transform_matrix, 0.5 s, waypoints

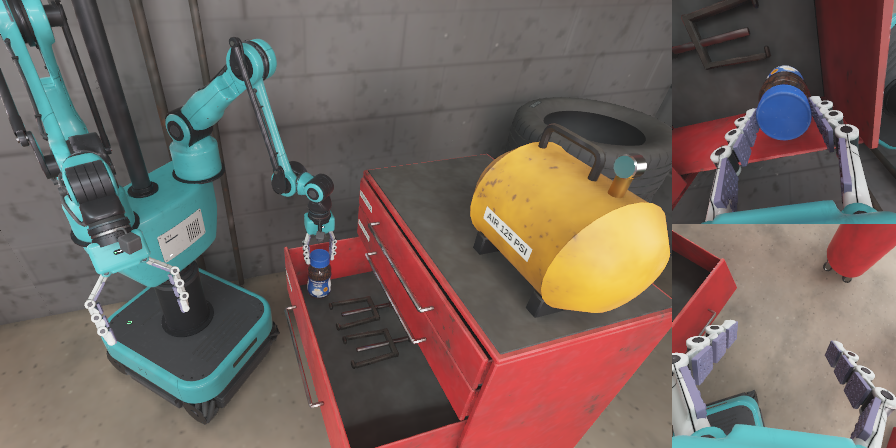R 505 -407 471, 51 -25 -82, -43 -90 0, 108. L 500 177 174, 0 0 -100, -72 -70 0, 64. Camera 991 -655 1033, -37 71 -60, 88 47 2
right matrix: 0.739 -0.434 0.515 0.505 -0.357 -0.901 -0.247 -0.407 0.571 -0.001 -0.821 0.471; gripper: 0.108
left matrix: 0.698 -0.716 -0.001 0.500 -0.716 -0.698 -0.001 0.177 0.001 0.001 -1.000 0.174; gripper: 0.064

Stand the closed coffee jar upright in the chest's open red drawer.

right matrix: 0.739 -0.434 0.515 0.504 -0.357 -0.901 -0.247 -0.407 0.571 -0.001 -0.821 0.470
left matrix: 0.693 -0.721 0.000 0.500 -0.721 -0.693 -0.002 0.177 0.001 0.002 -1.000 0.171; gripper: 0.054
